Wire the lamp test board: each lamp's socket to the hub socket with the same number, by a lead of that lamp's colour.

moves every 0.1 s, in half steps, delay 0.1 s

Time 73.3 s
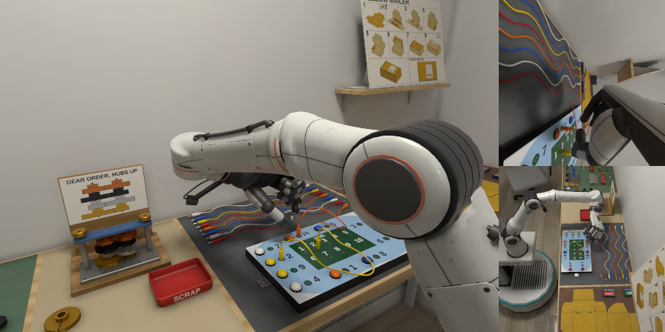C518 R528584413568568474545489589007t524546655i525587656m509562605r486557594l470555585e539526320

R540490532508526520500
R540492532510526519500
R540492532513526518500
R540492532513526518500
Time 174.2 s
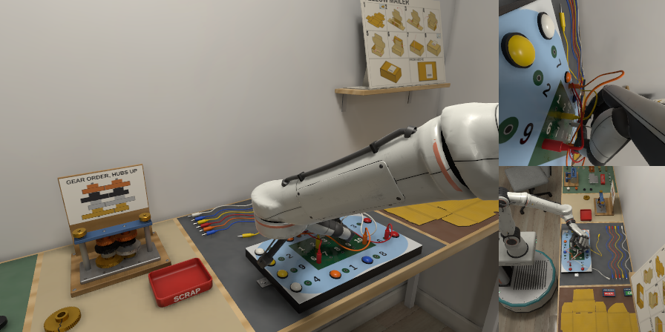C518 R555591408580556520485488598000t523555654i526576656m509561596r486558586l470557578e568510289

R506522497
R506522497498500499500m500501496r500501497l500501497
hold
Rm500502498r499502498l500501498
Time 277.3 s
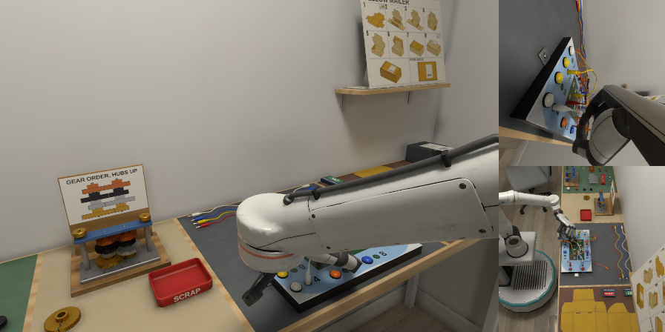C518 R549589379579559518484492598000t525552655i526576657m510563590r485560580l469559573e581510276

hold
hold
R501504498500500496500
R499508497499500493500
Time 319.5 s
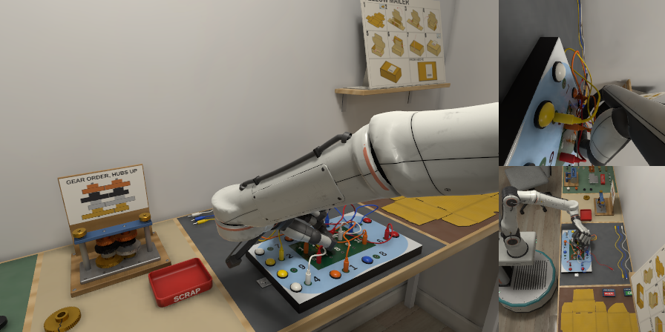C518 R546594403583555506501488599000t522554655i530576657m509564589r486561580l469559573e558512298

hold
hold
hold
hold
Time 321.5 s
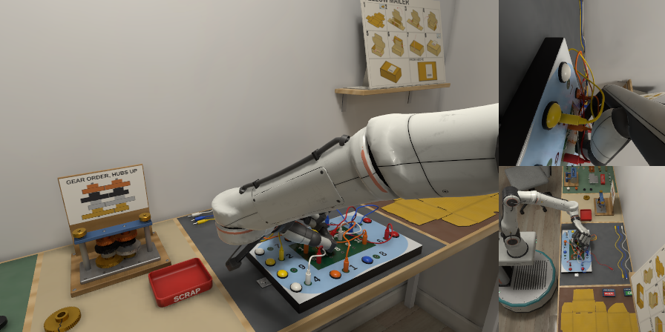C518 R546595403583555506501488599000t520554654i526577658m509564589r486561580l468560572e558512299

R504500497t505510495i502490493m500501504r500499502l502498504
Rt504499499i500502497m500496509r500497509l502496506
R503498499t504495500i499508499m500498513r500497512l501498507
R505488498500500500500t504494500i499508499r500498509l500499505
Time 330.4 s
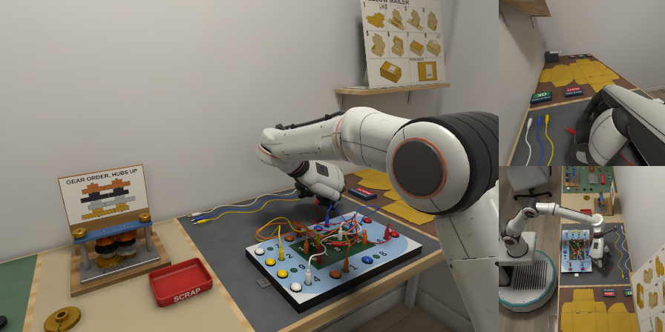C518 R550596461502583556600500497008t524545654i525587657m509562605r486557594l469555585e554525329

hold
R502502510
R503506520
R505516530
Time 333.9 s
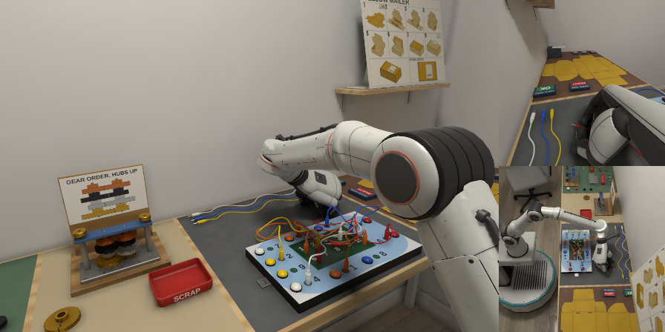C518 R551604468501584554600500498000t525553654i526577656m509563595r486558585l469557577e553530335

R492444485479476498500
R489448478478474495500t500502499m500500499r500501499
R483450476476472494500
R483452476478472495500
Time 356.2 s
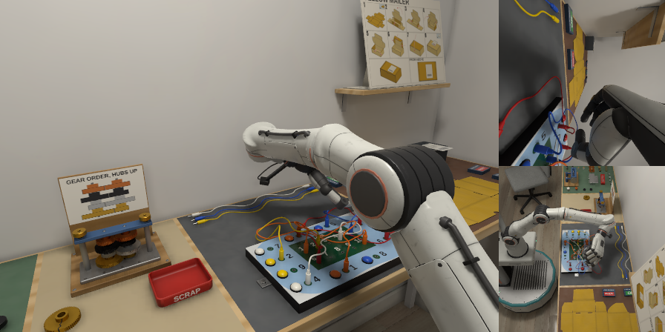C518 R568581425560558445573489567007t524546655i525588657m509562605r486557594l469555585e547538342

R495448497508464511500
R491468500508464511500
R485482499508464511500
R482490500507462513500
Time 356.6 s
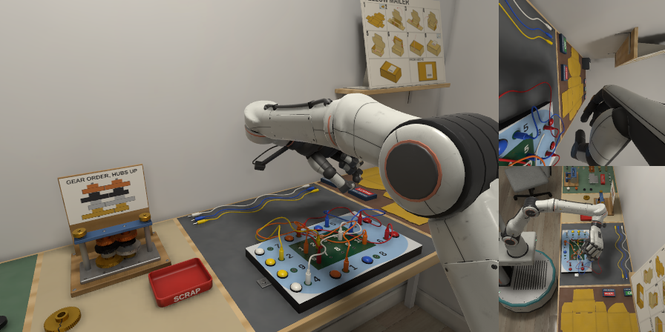C518 R566571426567565464554490583008t524545655i525588657m509562605r486557594l469555585e551525328

R484492501506464514500
R486492502506464514500
R486492502506464514500
R485492499503464515500
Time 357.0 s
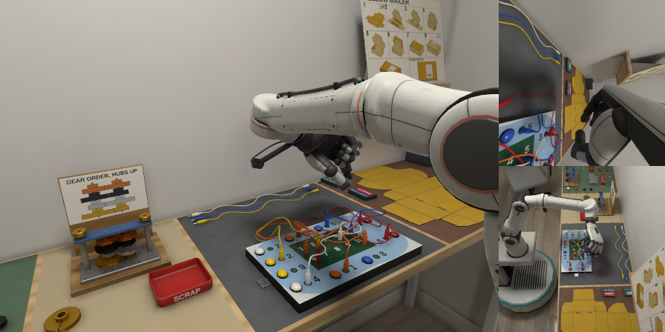C518 R563570428569571485531491595008t524545655i525588657m509562605r486557594l469555585e557517314

R487492500502464517500
R487492503502464517500
R487492503502464514500
R486494502500462513500
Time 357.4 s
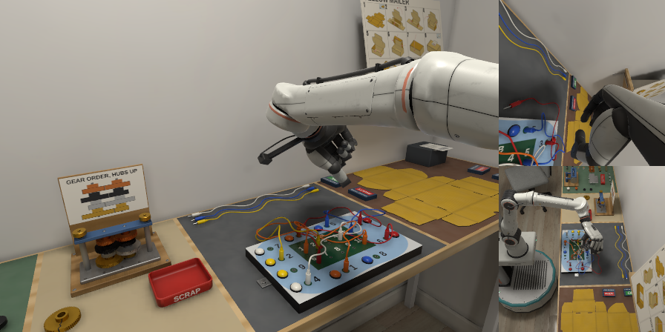C518 R559569430562578503505492600008t524545655i525588657m509562605r486557594l469555585e564512302

R486496502499462515500
R487498503499464515500
R489500503497464514500
R489502503496464516500
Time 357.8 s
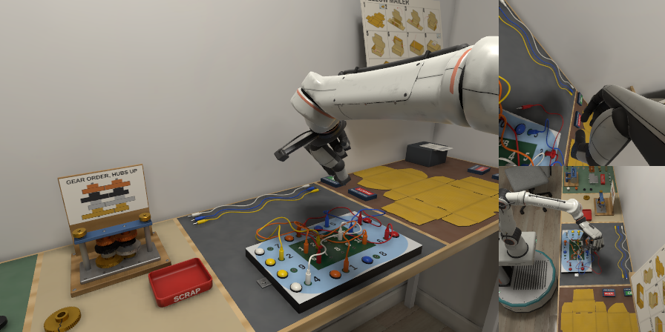C518 R555569432552583517478493597008t524545655i525588657m509562605r486557594l469555585e569510293

R489504503496466516500
R487504504495466513500
R487506504494466512500
R488508505494464512500
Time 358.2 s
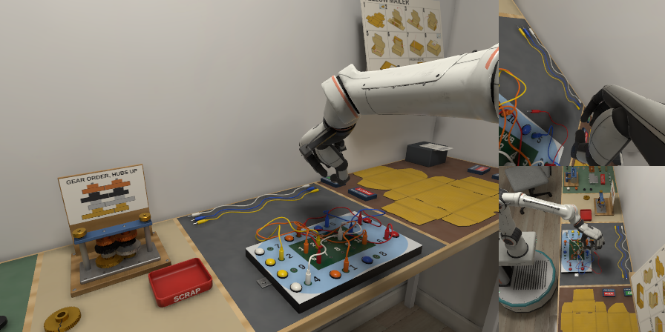C518 R551570433539588526454495589008t524545655i525588657m509562605r486557594l469555585e571510290

R489510508492464512500
R487512507492466512500
R486516506490466511500
R487516507490466511500
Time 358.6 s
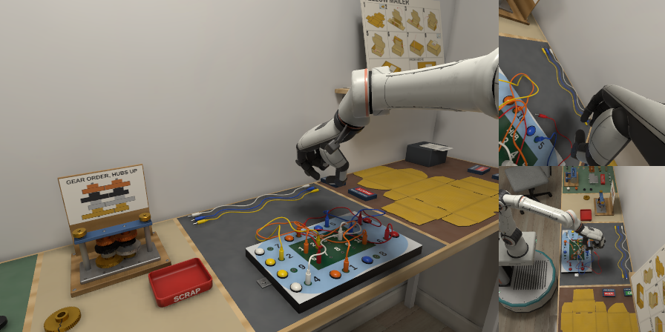C518 R547573435525592529433496574008t524545655i525588657m509562605r486557594l469555585e571510293

R486520509488464510500
R486520506489464508500
R484522505489464508500
R486524506487466507500
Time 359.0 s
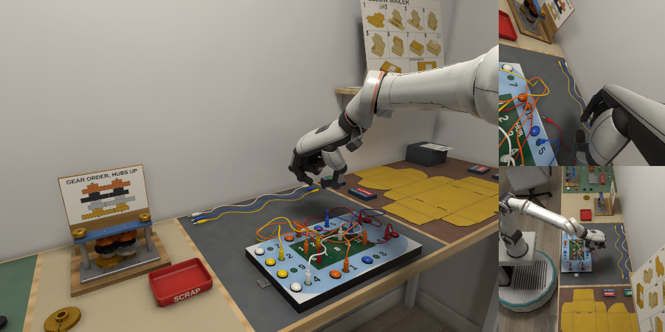C518 R543577436513596526415496553008t524545655i525588657m509562605r486557594l469555585e572512302

R485524508486466506500
R485526508487466504500
R483526507487466504500
R481526506486464502500
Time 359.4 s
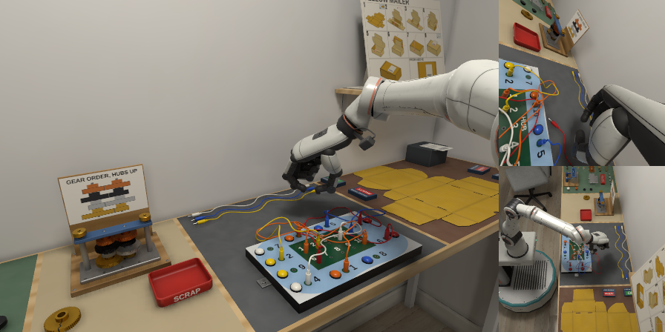C518 R539582438503598520405497530008t524545655i525588657m509562605r486557594l469555585e572516316

R484524505486466502500
R484526505486466502500
R484526505487466500500
R482528504486466497500
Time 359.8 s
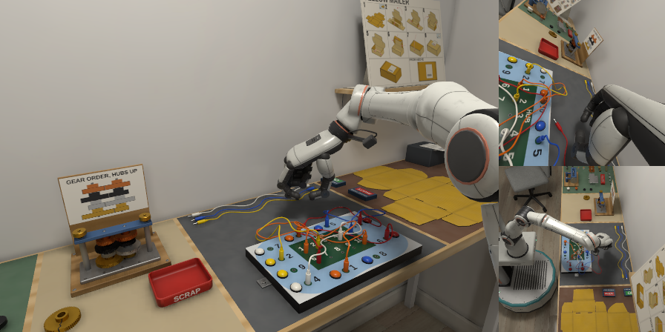C518 R535588439499599510400498503008t524545655i525588657m509562605r486557594l469555585e572524332

R485530503486466497500
R490536502486468497500
R496540500488470496500
R498534499490476497500
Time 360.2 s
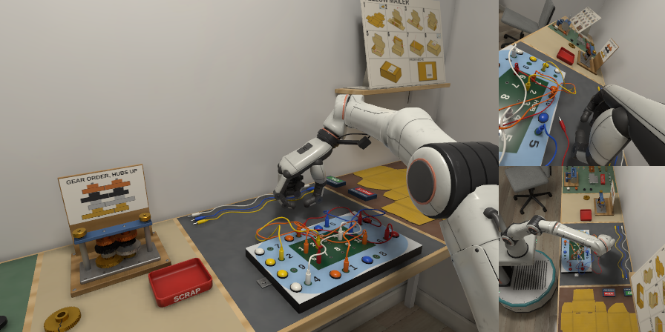C518 R532595440499600501402499478008t524545655i525588657m509562605r486557594l469555585e570538347

R499520497493486496500
R499508497496494498500
hold
hold
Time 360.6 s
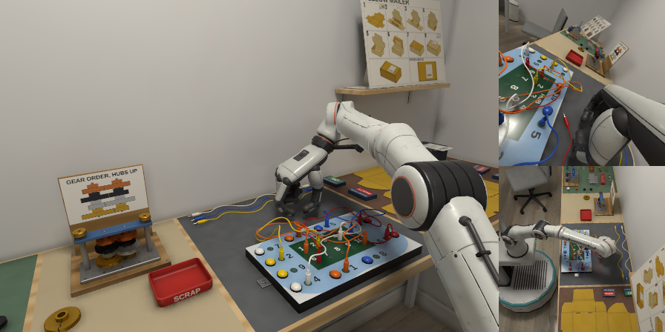C518 R532599440501600497405500469008t524545655i525588657m509562605r486557594l469555585e568547354

hold
hold
R502500488
R502502474
R501502458500502500500
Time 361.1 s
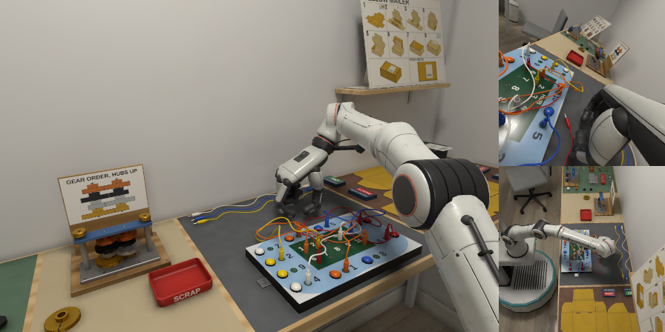C518 R532599438501600497405500469008t524545655i525588657m509562605r486557594l469555585e568546354

R502504452
R502512461
R501522476
R497524492
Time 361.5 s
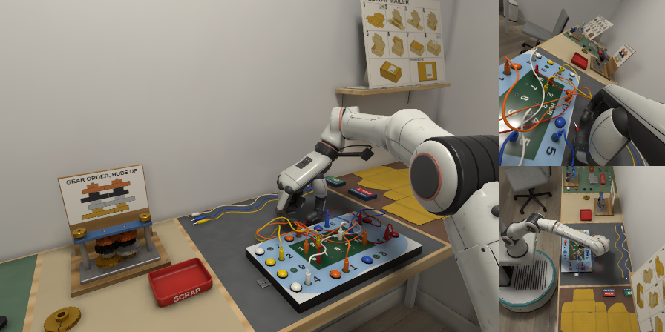C518 R532602430501600497405500470008t524545655i525588657m509562605r486557594l469555585e569535344

R489518503
R483510511
R478502516
R475502518i499502500
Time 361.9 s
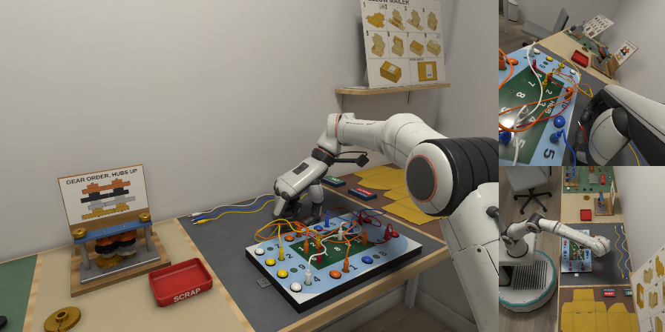C518 R530605431501600496405500470008t524545654i526587656m509562605r486557594l469555585e568536345

R474500520i499502501
R474500520
R477500518
R486498511i499502501
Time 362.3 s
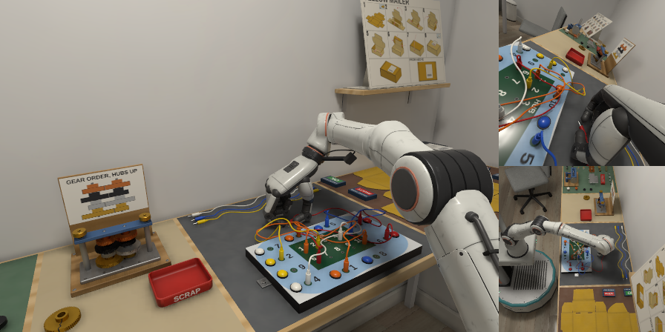C518 R524605436501600496405500470008t524545654i525587656m509562605r486557594l469555585e566541350

R496492503501502498500
R500486500498506499500i499502501
R500480500496510500500
R502472501492516498500i500499500
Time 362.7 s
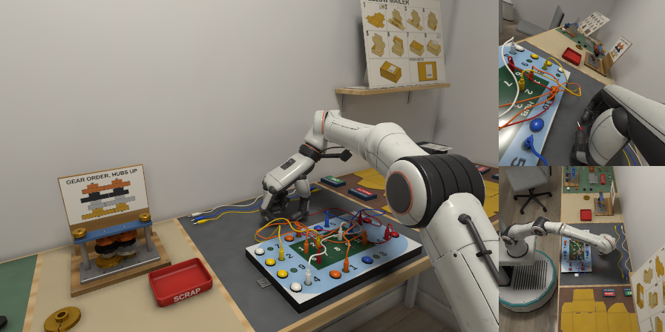C518 R523603437501600495404500473009t524545655i525589657m509562606r486557594l469555585e565543352

R504466502490524497500
R504464505489530499500
R506464505489532499500
R507466508491532500500
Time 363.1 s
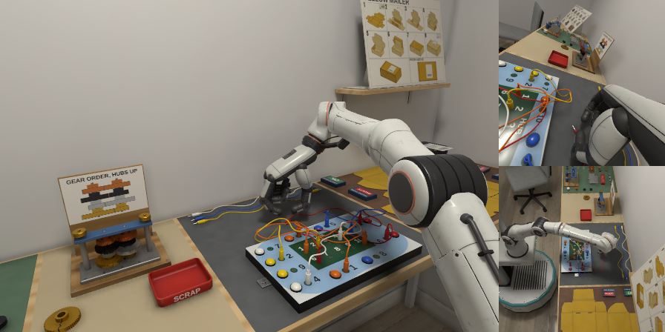C518 R524596437501599486400500492009t524545655i525589657m509562605r486557594l469555585e566543352

R507466508493532501500
R507466508492532503500
R507468508492532503500
R508472511489532503500
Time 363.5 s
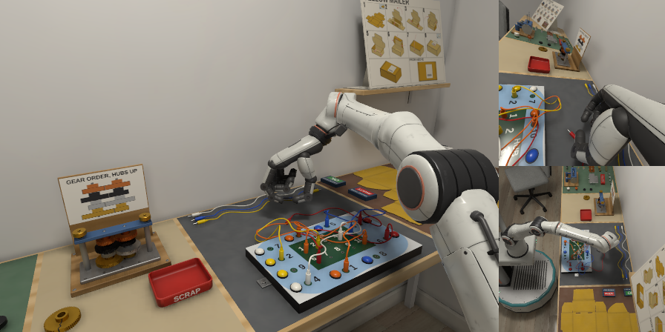C518 R525589439497598479401500516009t524545655i525588657m509562605r486557594l469555585e568541350

R508476511487530504500
R511488514481526506500
R511496517478522509500
R512512520474516511500
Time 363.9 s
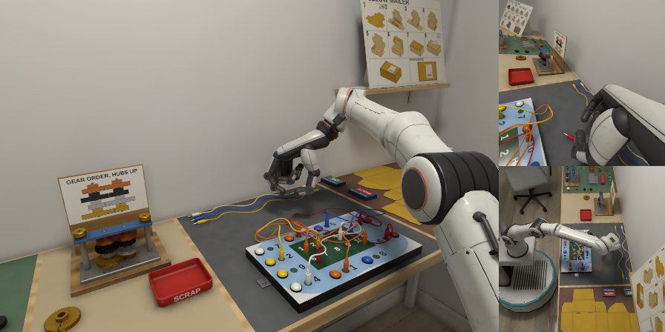C518 R526585442488594469407500537009t524545655i525588657m509562605r486557594l469555585e570542351

R511526517473512513500
R508542511476514512500
R505548503481516510500
R503538499490514506500
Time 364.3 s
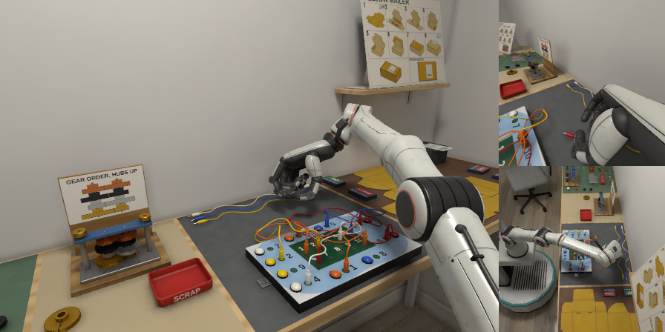C518 R528591445475585454412500548009t524545655i525588657m509562605r486557594l469555585e573555360

R501524498496510503500
R501508498
hold
hold
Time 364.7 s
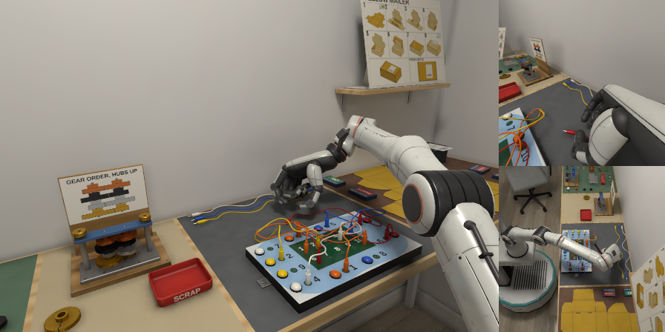C518 R528596444471583452415500553009t524545655i525588657m509562605r486557594l469555585e575552358

R499498497500500500500
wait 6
R499496497
hold
hold
hold
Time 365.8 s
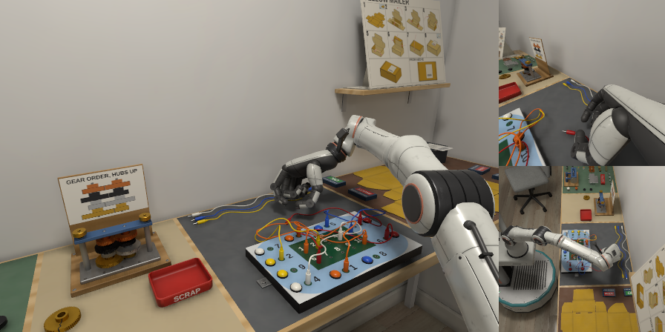C518 R527596444471583452415500553009t524545655i525588657m509562605r486557594l469555585e575552358

R495502488
R490506479500498500500
R483510471
R483518468500498500500
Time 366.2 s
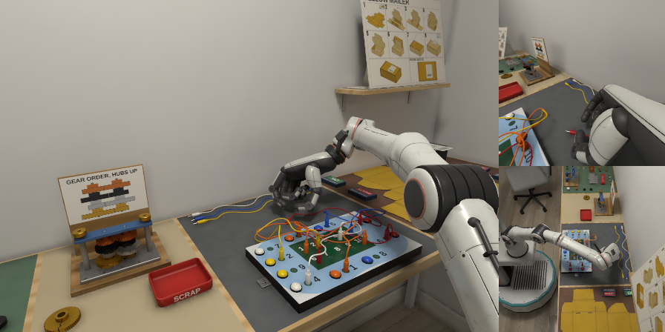C518 R526597442471583452415500552009t524545655i525588657m509562605r486557594l469555585e574549356

R489528478
R497534492
R499530497
R499520497
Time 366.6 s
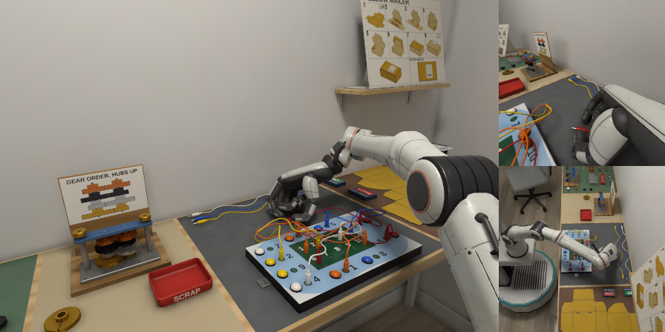C518 R524604438471583452414500551009t524545655i525588657m509562605r486557594l469555585e573544353

R501508498
hold
Rt499504500i500495500
hold
hold
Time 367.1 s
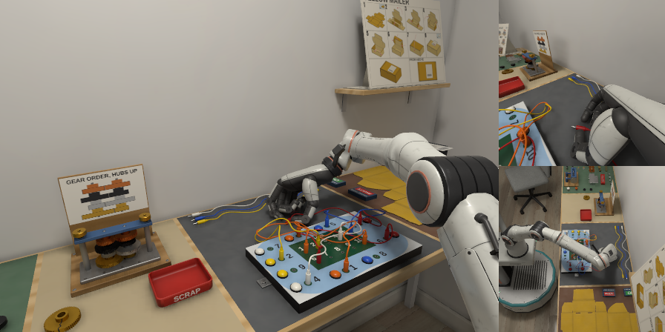C518 R524605438471583452414500551008t525545654i525587656m509562605r486557594l469555585e573544353

R501506498t499503500i500495500
hold
Rt499503501i501496501
Rt499503501i501496501
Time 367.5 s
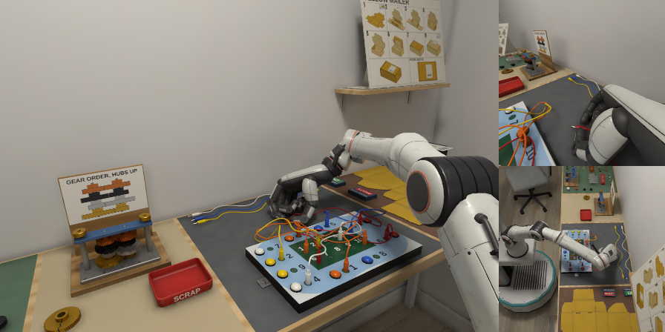C518 R524605438471583452414500551001t526549654i526582656m509562605r486557594l469555585e573545353

Rt499503500i501495500
Rt498504500i500495500
Rt498504500i500495500
Rt499500500i500499499
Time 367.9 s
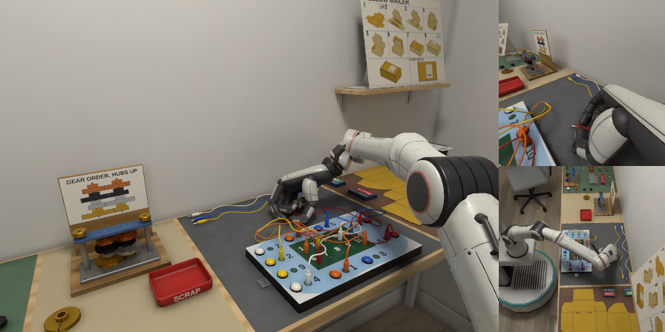C518 R524605438471583452414500552000t526551654i527577657m509562605r486557594l469555585e573545353

Rt499502499i500497498m500500497r500501498l501501498
Rt500504497i501495496m500499495r500500496l501501496
Rt499505498r500500496
Rt499506498i501495498m500500495r500500496l501501496
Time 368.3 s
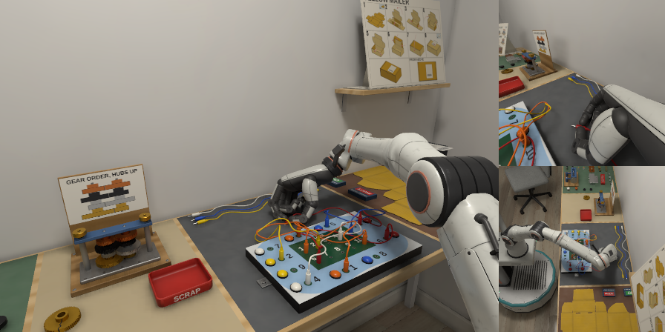C518 R524605438471583452414500552000t526552654i526576656m509562603r486557592l470556583e573545353

Rm500500495r500500496l501501496
Rr500500496
Rm500500496r500501496l500501497
Rm500500496r500501496l500501497
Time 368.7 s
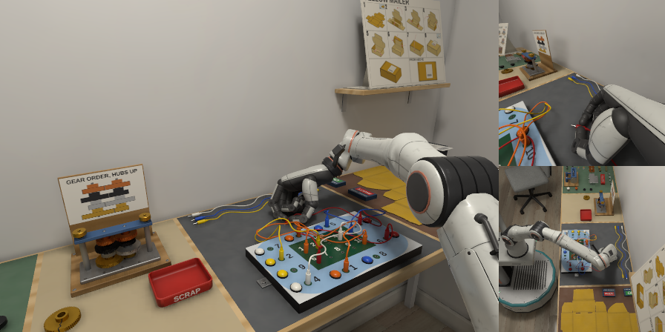C518 R524605438471583452414500552000t526552654i527576656m509561597r486557586l470557578e573545353

hold
Rm500501496r499501496l500501497
R499502497503500499500
R499496497506504497500
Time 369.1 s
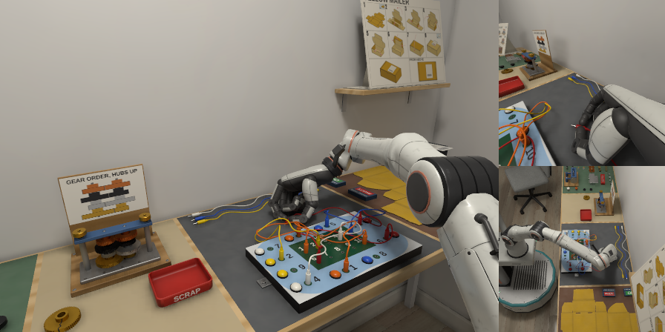C518 R524605438471583452414500552000t526552654i527576656m509562592r486558582l470558575e573545353

R500486496513510493500m500502498r500502499l500501499
R503472495519514490500
R506458489523518487500r500502499
R507454481524520483500
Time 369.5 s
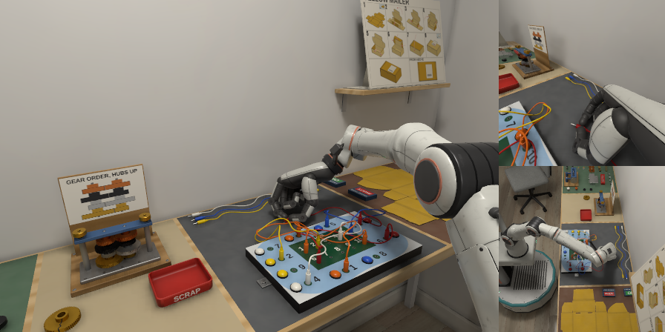C518 R524603438473588461418500557000t525552654i527576657m509564589r486560580l469560573e572536346

R512450472524520481500
R514448469524520481500
R515448467524520479500
R516450465523520478500
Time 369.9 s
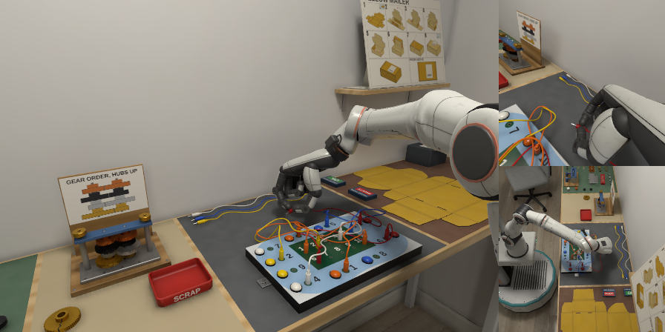C518 R527594434480596480427499569000t525552654i527576657m509564589r486561580l469560572e571521326

R516452465519518476500
R516454465519518476500
R513456466517520475500
R513462466517520475500
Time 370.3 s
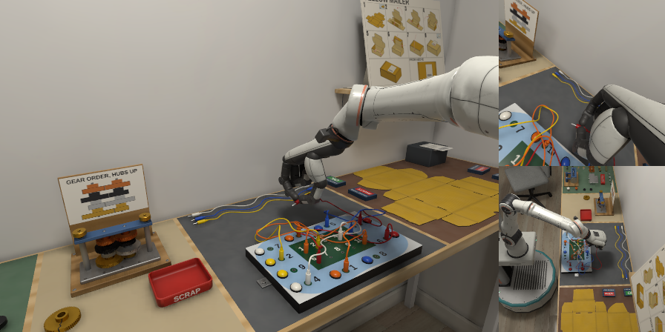C518 R531584428495600498439499579000t525552654i527576657m509564589r486561580l469560572e570512305

R513466466516518474500
R514472464514518473500
R515476467514520473500
R514484469512520472500
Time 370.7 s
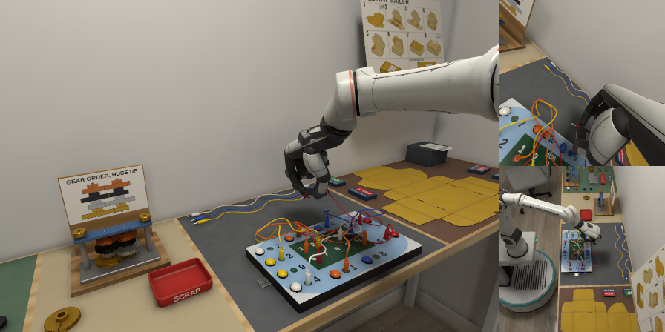C518 R535576421514599509451499587000t525552654i527576657m509564589r486561580l469560572e571510289

R512488468512520472500t502506497
R512494468510520472500
R514498469508520471500
R516502470508522468500
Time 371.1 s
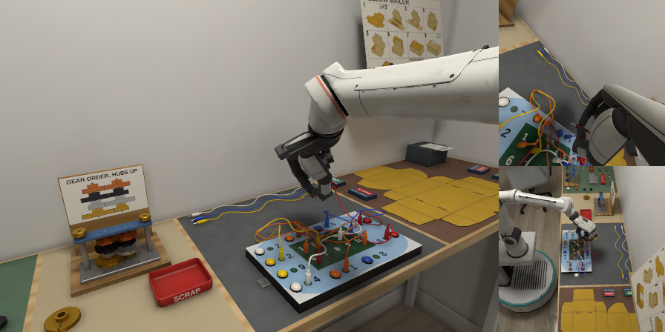C518 R539573415535593515465498594000t525552654i527576657m509564589r486561580l469560572e574510281

R514504469507522470500
R513506471505520469500
R514510473503522468500
R513518475503522468500
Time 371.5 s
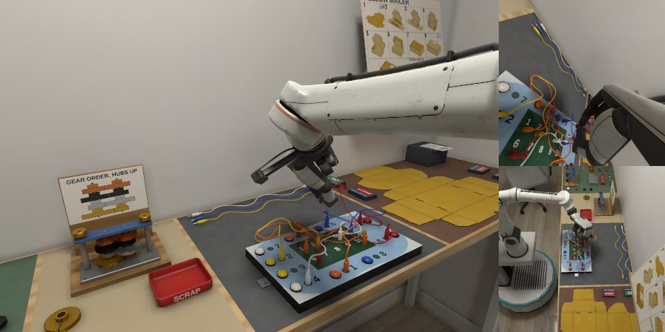C518 R543573408556582514479498598000t525552654i527576657m509564589r486561580l469560572e574510281

R508532480502522470500
R506548488501520471500
R503556495499518475500
R501554498499514479500
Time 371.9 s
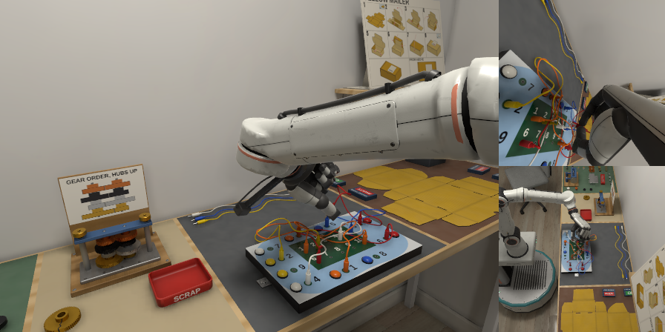C518 R546579404573568507493497600000t525552654i527576657m509564589r486561580l469560572e568510288

R500544500499510484500
R502530501498506490500
R500516500498504495500
Rt501505498i500496498
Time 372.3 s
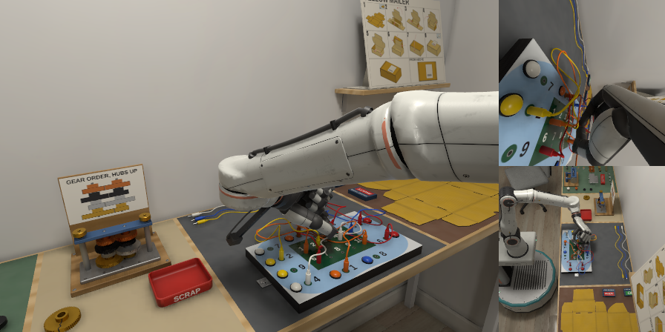C518 R546588403581559501501498600000t525552654i527576657m509564589r486561580l469560572e561512296

Rt501503499i500498499m500500501
Rm500499503r500500502l501499502
Rm500499504r500499503l501498503
Rm500499504r500499503
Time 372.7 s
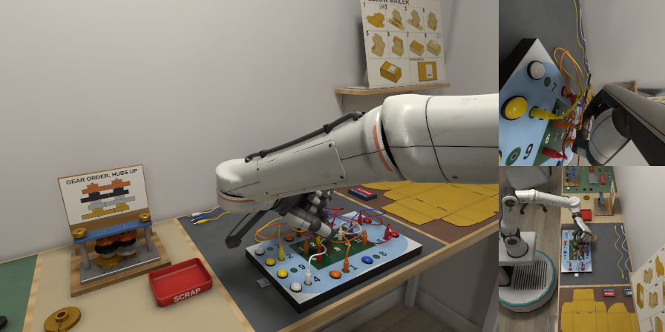C518 R546588403582558500501498600000t525552654i526576657m509564590r486561580l469560573e560512297

Rr500499502l501499502
hold
hold
hold
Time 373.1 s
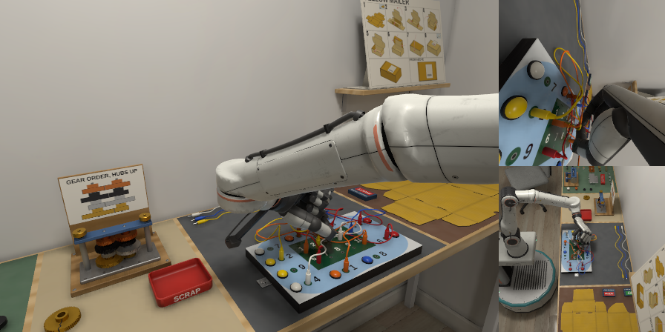C518 R546588403582558500501498600000t525552654i526576657m509563593r486559584l470558576e560512297

R503500499
hold
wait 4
R504504500497500496500
R506508501494500490500
